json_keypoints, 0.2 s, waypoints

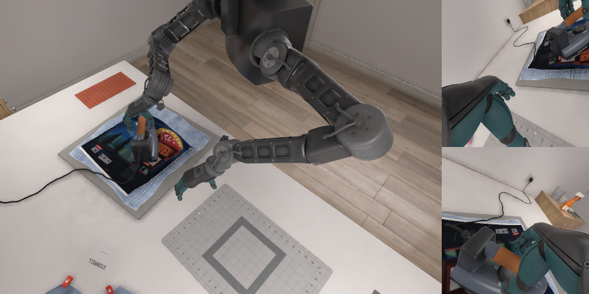R 468 -7 145, 0 -1 -100, 96 -27 0, 68, tips 15 6 125, 21 88 126, 4 88 125, -12 90 122. L 351 345 143, -1 1 -100, -98 21 1, 96, tips 15 11 123, 22 -104 124, 4 -105 125, -12 -106 122. Base. Camera 466 851 986, -23 -59 -77, -93 36 1
{"right": {"points": [468.4, -6.2, 264.6, 425.8, 4.6, 144.6, 510.5, -18.9, 144.6], "thumb": [15.0, 5.6, 124.6], "index": [20.9, 88.4, 125.8], "middle": [4.1, 88.4, 125.2], "ring": [-12.5, 89.6, 121.7]}, "left": {"points": [351.7, 344.1, 262.9, 293.9, 357.4, 143.5, 407.3, 333.1, 142.2], "thumb": [15.4, 11.3, 123.2], "index": [21.5, -104.5, 124.3], "middle": [4.3, -105.1, 125.1], "ring": [-12.5, -105.5, 121.9]}, "base": [0.0, 0.0, 0.000]}

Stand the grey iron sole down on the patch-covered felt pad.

{"right": {"points": [460.5, -10.4, 308.6, 416.9, 0.4, 188.6, 503.2, -23.5, 188.5], "thumb": [15.1, 4.7, 124.6], "index": [20.9, 88.8, 125.9], "middle": [4.1, 89.1, 125.0], "ring": [-12.4, 90.2, 121.6]}, "left": {"points": [351.8, 344.1, 263.0, 294.2, 357.4, 143.6, 407.1, 333.1, 142.3], "thumb": [15.2, 10.9, 122.8], "index": [21.0, -105.4, 124.4], "middle": [4.4, -104.5, 125.1], "ring": [-12.5, -105.7, 121.9]}, "base": [-0.1, 0.0, 0.000]}
